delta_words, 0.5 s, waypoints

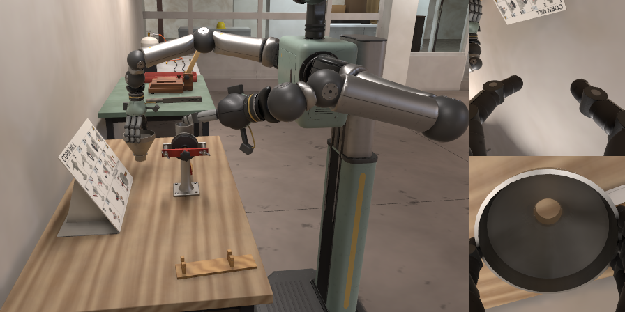R -391 527 1622, 0 100 0, -16 -1 -99, 124, tips 0 -71 146, 23 66 147, 0 71 147, -23 67 147. L -80 257 914, -79 29 53, -58 -12 -80, 46, tips 0 32 145, 23 -103 129, 0 -31 146, -23 -103 129. Base. Camera 696, 0 36 93, 100 -1 0

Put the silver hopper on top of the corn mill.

R right 93 up 154 near 88 tipnear 1 ccw 22 tipleft 4 close 15t500540504i500479503m500477505r500478503 L right 0 open 1t500500500i500500500m500500500r500500500 B500500500
